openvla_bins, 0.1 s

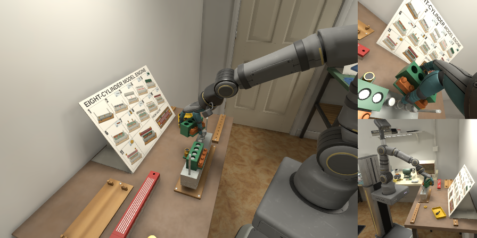R 45 30 647, 2 84 54, -77 -33 54, 68, tips 13 0 106, 20 81 106, 5 81 106. Base. Camera 521, -1 -84 -54

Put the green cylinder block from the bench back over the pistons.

133 132 129 128 118 123 169 128 128 128 128 128 128 128 128 128 128 128 128
